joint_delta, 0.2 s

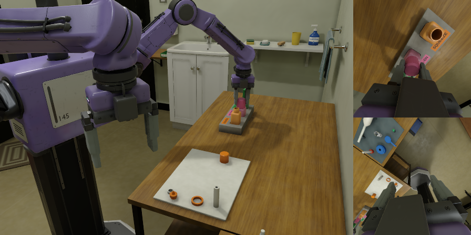R joints 138 20 50 71 102 110 -160, 556 -149 329, 0 0 -100, -36 -93 0, 94. L joints 151 36 -50 86 18 -58 -97, 327 673 103, 0 0 -100, -79 -62 0, 39. Torso joints 685. Base. Camera 921 -404 595, -62 66 -43, 74 67 -3

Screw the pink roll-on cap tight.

R500500500501500500500500 L529518510503447502387495 B500500500
